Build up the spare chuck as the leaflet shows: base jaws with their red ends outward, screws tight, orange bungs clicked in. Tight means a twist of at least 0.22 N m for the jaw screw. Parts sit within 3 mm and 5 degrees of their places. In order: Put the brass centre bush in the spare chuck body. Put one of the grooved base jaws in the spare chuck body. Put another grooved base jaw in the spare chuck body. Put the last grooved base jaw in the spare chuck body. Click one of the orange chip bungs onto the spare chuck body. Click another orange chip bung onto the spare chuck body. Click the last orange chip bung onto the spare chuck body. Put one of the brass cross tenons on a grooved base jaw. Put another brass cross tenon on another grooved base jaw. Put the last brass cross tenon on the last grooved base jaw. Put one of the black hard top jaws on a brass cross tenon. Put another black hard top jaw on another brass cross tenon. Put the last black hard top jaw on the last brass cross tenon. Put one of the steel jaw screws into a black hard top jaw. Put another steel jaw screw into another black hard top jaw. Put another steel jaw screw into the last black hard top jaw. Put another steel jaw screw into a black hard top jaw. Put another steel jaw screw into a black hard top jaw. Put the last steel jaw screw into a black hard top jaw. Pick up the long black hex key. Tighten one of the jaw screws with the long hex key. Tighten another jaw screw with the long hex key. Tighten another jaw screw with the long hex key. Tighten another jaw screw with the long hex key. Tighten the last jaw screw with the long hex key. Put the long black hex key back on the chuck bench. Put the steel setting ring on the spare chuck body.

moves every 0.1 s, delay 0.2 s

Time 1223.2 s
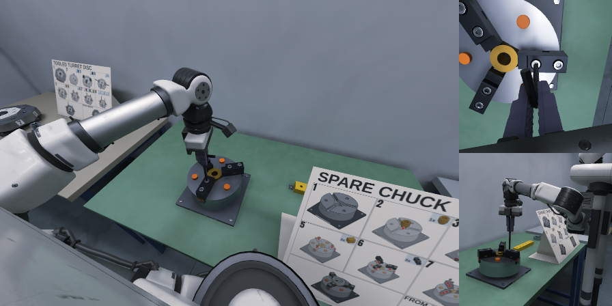C545 R482593327500600500498500400008e426547256

R500504500
R500505500500500500500
R500503500
hold
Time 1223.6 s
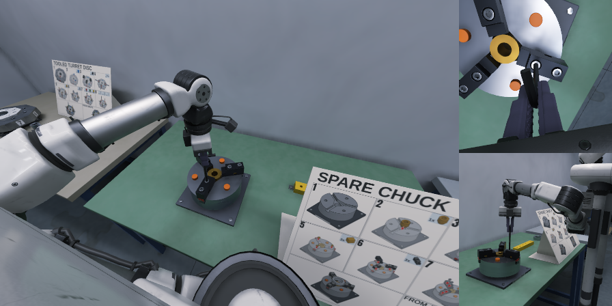C545 R482594327500600500521500402008e427546255

hold
R500500499500516500500e496512504
R500501499500534500500
R499501498500548500500
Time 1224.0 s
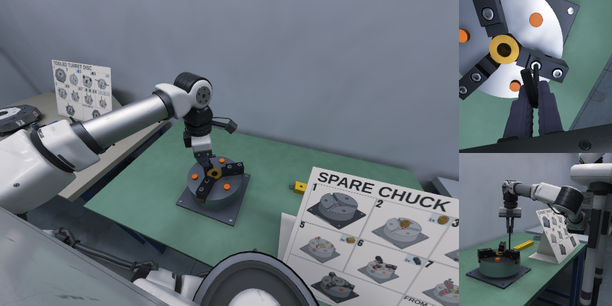C545 R482595327500600500521500402008e426546256

R499501498500555500500e495516504
R498501498500559500500e497511502
R498501498500560501500e499501498
R498501499500560501500e499501498
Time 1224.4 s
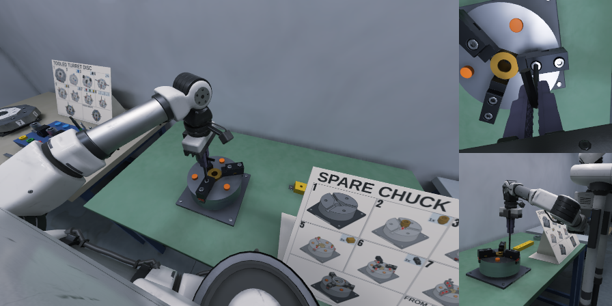C545 R482595326500600500461500408008e424554258

R497500499500560501500e500498497
R497500500500560500500e500500498
R497500500500560500500e500501499
R498500501500560501500e500498499
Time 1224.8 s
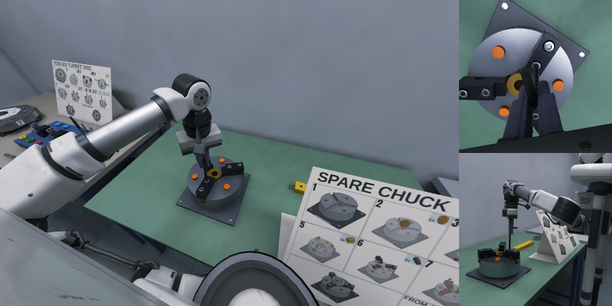C545 R481595326500600500405500469008e424555258

R498500501500559501500e499502501
R498500502500559500500e500499500
R498500502500560500500e500501500
R498500502500560500500e500500500
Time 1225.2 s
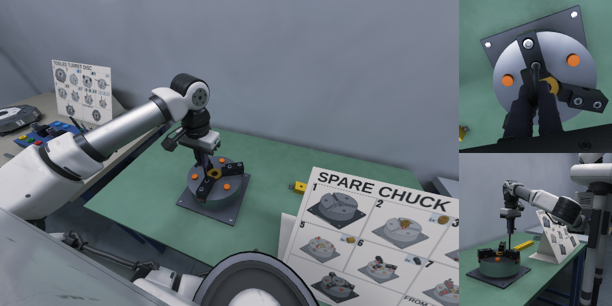C545 R480596326500600500414500551008e423556257

R499500502500560501500e500499500
R500500503500560501500e500500502
R500500502500560501500e501497501
R501500502500560500500e500500502
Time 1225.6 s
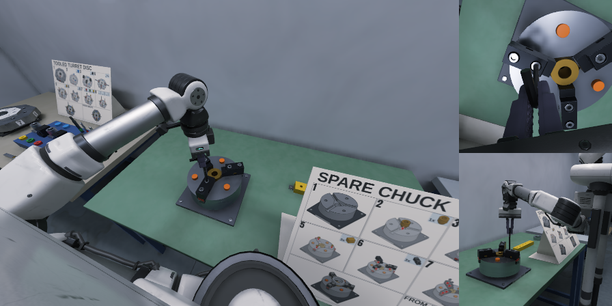C545 R480596327500600500482500598008e423556257

R501500502500560500500e501497501
R502500502500560501500e501497502
R502500501500559501500e501499503
R502500501500560501500e500502503
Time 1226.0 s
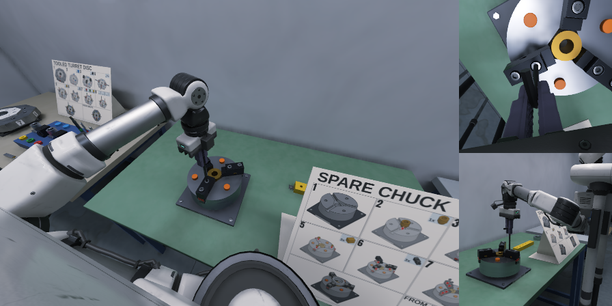C545 R480596328500600500562500578008e424556258

R502500501500559500500e500502502
R501500500500553500500
R501500500500543500500e498512506
R501500500500526500500
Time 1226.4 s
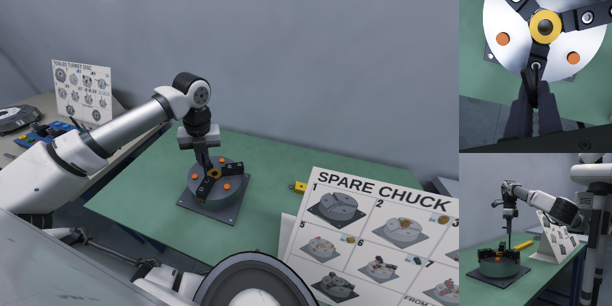C545 R481595328500600500600500505008e424556260

hold
hold
hold
R500499500500497500500
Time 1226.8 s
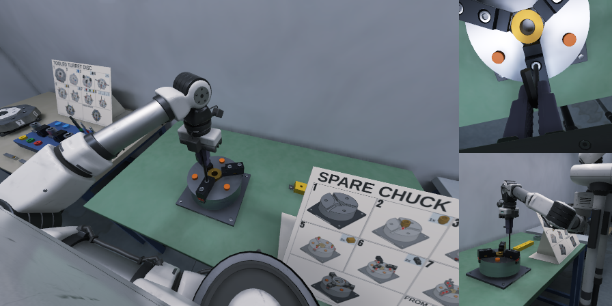C545 R481596328500600500594500465008e423559261

R499497500500493500500
R499494500500487500500
R499493500500479500500
R498495500500463501500
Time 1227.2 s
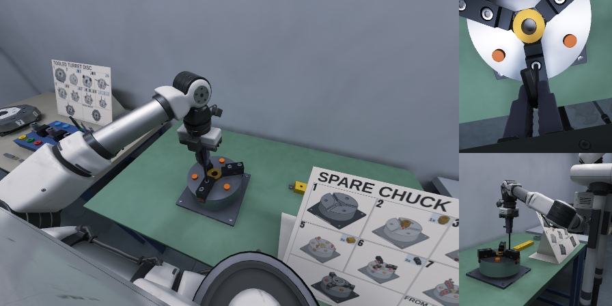C545 R481595328500600500596500471008e423558261

R498497500500448500500e506473487
R498499499500441500500
R498499499501440500500e504485491
R498500499501440500500e500498495
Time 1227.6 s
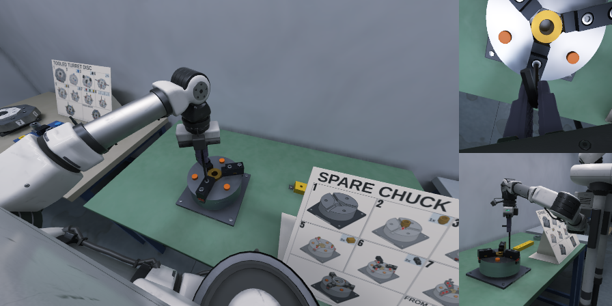C545 R480593328500600500596500529008e425551258

R498500499500439499500e499500496
R499499498500439499500e499500497
R500499497500439500500e499500498
R500500497500440500500e500501498
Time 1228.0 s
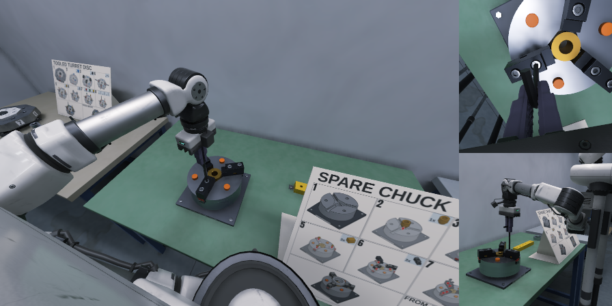C545 R480593327500600500540500591008e426547255

R500500498500440500500e500500498
R501500498500439500500e500498497
R501500498500439500500e500499499
R501500498500439500500e499504502
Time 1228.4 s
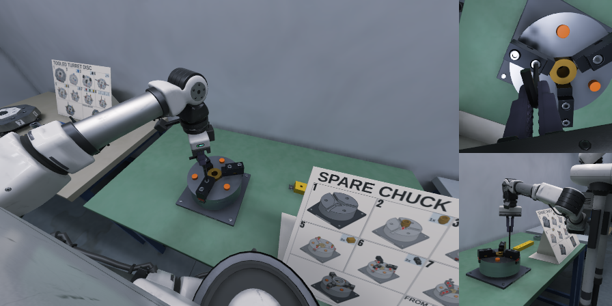C545 R480593327500600500457500590008e426547254

R502500499500439500500e500499499
R502500499500439500500e501498500
R502499499500439500500e500500501
R502499500500440500500e500500502
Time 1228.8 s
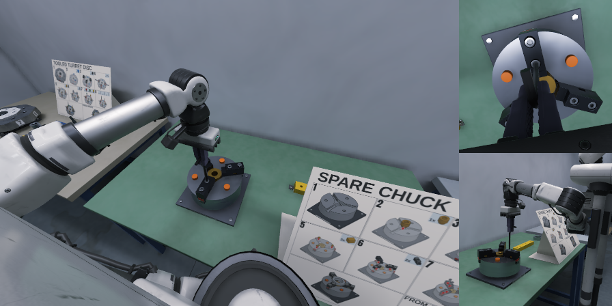C545 R480593326500600500403500525008e426547254

R502500501500440500500e501500503
R503500501500439500500e500503504
R502500502500439500500e502497502
R501500502500439500500e501498502
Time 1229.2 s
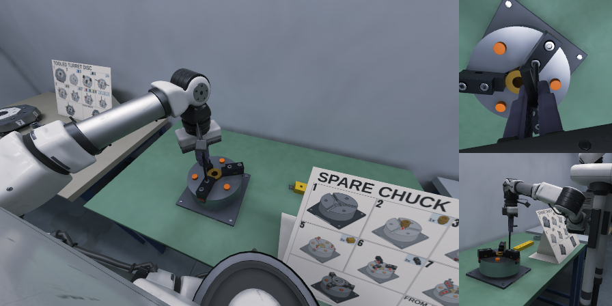C545 R481593326500600500418500443008e426547254

R501500502500440500500e500501503
R501501502500446500500e500502503
R500502502500456500500e500501502
R500502501500474500500
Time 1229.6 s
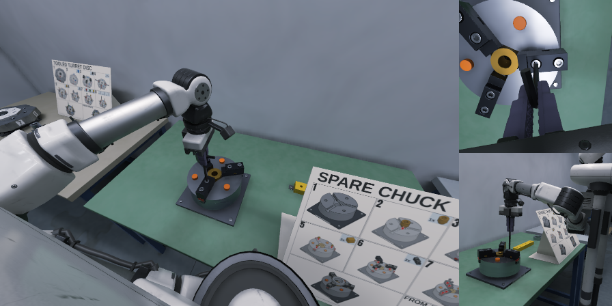C545 R482593327500600500489500401008e426547255

R500503500500490500500
R500504500
R500504500e499504501
R500503500e499504501
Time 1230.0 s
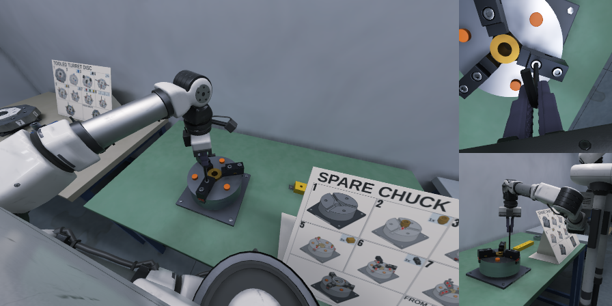C545 R482595327500600500521500402008e426547256

Re499502500
hold
hold
R500500499500515500500
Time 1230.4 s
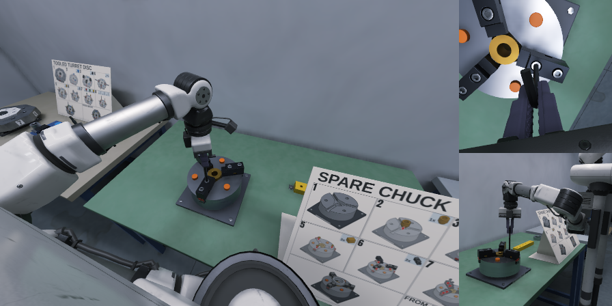C545 R482595327500600500521500402008e426548256

R500501499500532500500
R499501498500546501500
R499501498500553500500e496516505
R498501498500557500500e497511502
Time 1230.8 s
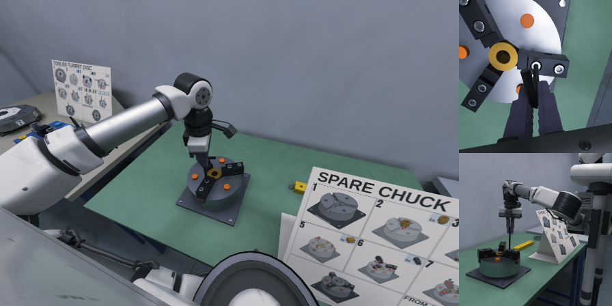C545 R482595327500600500492500400008e425551257

R498501499500558500500e499500497
R498501499500558501500e500499498
R498500499500558501500e500498498
R498500500500558501500e499504501
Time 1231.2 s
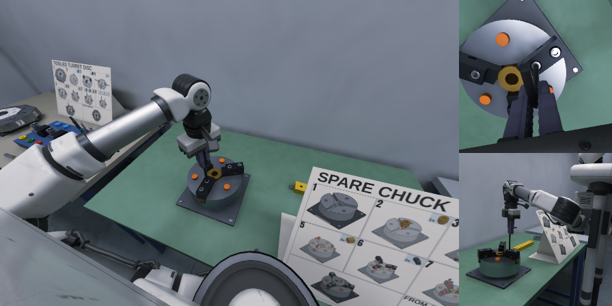C545 R481596326501600500422500437008e424555258

R497500500500557500500e499502499
R497500501500557500500e500499498
R498500501500558500500e500498498
R498500501500558501500e501495498
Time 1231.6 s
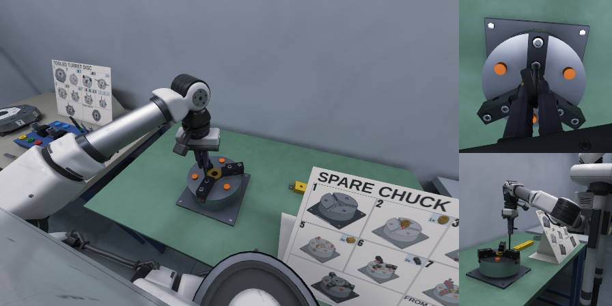C545 R480596326500600500401500514008e423556258

R498500502500558501500e500499500
R498500502500558500500e500499500
R499500502500558500500e499504502
R500500502500558500500e500500501
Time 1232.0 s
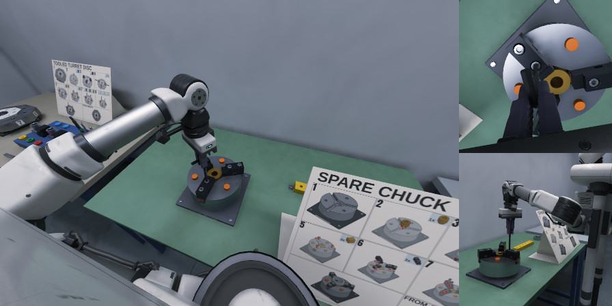C545 R480596326500600500443500582008e423555257

R500500502500557501500e501497501
R500500502500550501500e501496500
R500500502500541501500
R500500501500525500500
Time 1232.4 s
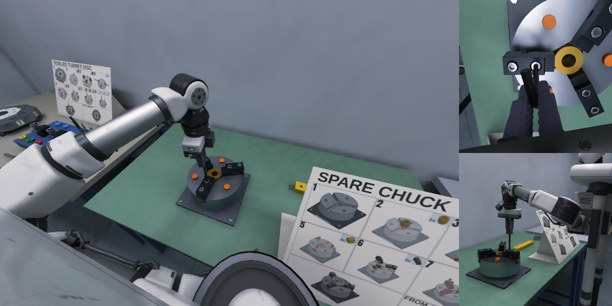C545 R480596327500600500521500598008e424555258

hold
hold
hold
R500500501500512500500e501496499
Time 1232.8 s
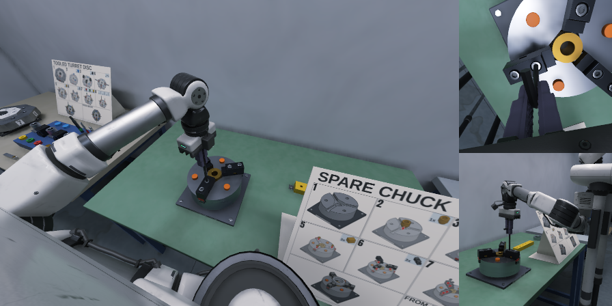C545 R480596328500600500548500588008e423557259

R500500501500522500500e502490497
R500500501500518501500
R500500500500508501500
hold
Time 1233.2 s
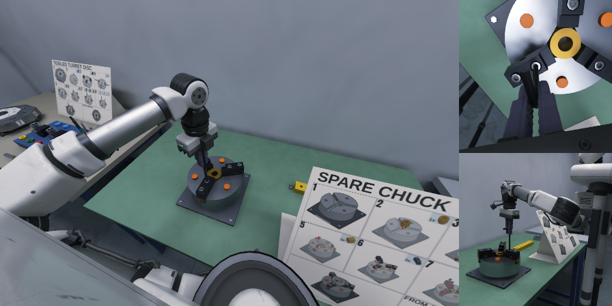C545 R480596328501600500563500578008e424556258

hold
R500499500500497500500
R500497500500493500500
R500492500500491500500e503489497
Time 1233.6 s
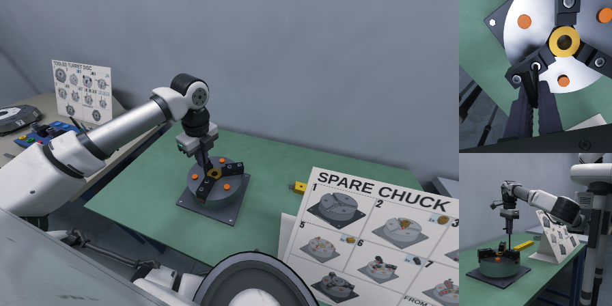C545 R480596328500600500565500576008e424555258

R501486500500488500500
R504482502500480500500
R507481505500470500500
R509483507500458500500e508485508
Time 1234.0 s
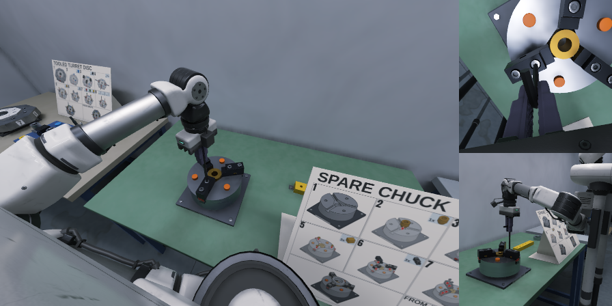C545 R480592328500600500552500585008e425551257

R510487507500448500500e505497513
R508491506500444500500e502503512
R505494504500443500500e502500507
R503496502501442500500e501500504
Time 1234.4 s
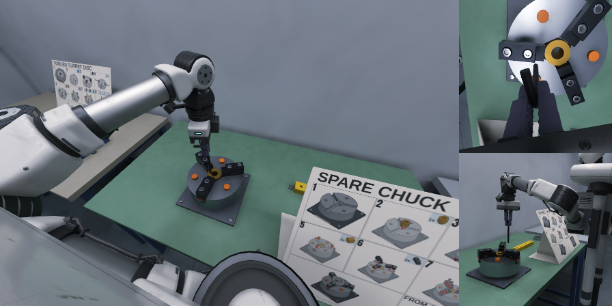C545 R484586330500600500492500600008e428545260

R501497502501442500500e499504504
R500499502500442500500e500501502
R500501502500442500500e501499501
R501503502500442500500e500500501
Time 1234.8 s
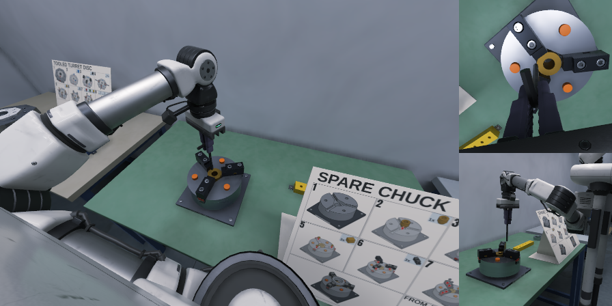C545 R485584332500600500421500562008e428546263

R503503502500443500500e501498501
R504504504500443500500e502500506
R507505506500442500500e502503510
R511505509501442500500e504500513
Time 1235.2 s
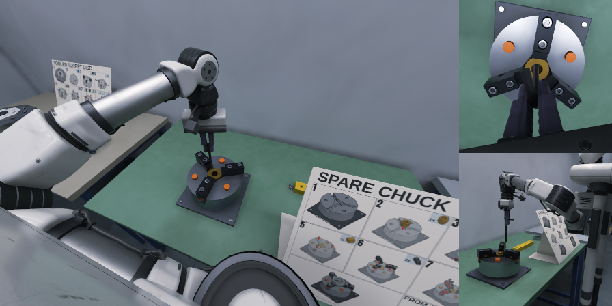C545 R486585332500600500401500485008e429545264

R514505512501442500500e506500517
R519504515500442500500e509501524
R524504518500442499500e513502529
R531503523500443500500e518500535
